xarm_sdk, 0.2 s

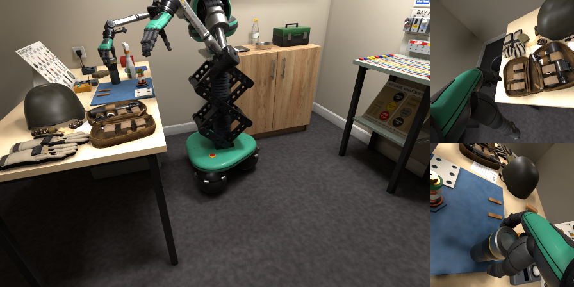R 613 -130 887, 0 1 -100, 39 92 1, 78, tips 15 0 124, 24 93 125, 6 93 125, -10 40 66, -22 39 59. L 346 478 1031, 0 1 -100, -85 -53 -1, 96, tips 15 12 123, 21 -106 124, 4 -106 125, -12 -107 122, -28 -104 102. Base. Camera 377 1552 1207, -19 -84 -51, -97 25 -5
right.set_servo_cartesian([613.1, -129.9, 887.0, 179.5, -0.1, 157.3])
right.set_gripper_position(693)
right.move_thumb(14.7, -0.2, 124.1)
right.move_index(23.6, 93.1, 125.3)
right.move_middle(6.1, 93.0, 125.4)
right.move_ring(-10.0, 40.1, 66.1)
right.move_little(-21.6, 38.8, 59.3)
left.set_servo_cartesian([345.5, 478.3, 1030.8, -179.6, 0.7, -57.9])
left.set_gripper_position(850)
left.move_thumb(15.1, 12.0, 123.1)
left.move_index(21.1, -105.7, 124.2)
left.move_middle(4.0, -106.2, 125.3)
left.move_ring(-12.5, -106.9, 121.5)
left.move_little(-28.1, -104.4, 102.2)
base.move(0.0, 0.0, 0.0)

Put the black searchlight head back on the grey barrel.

right.set_servo_cartesian([613.3, -130.2, 887.4, 179.5, 0.0, 157.3])
right.set_gripper_position(649)
right.move_thumb(14.7, 3.8, 124.1)
right.move_index(23.6, 90.1, 125.3)
right.move_middle(6.1, 90.0, 125.4)
right.move_ring(-10.0, 40.1, 66.2)
right.move_little(-21.4, 38.8, 59.4)
left.set_servo_cartesian([345.4, 478.4, 1030.9, -179.6, 0.6, -57.9])
base.move(0.1, -0.1, 0.0)
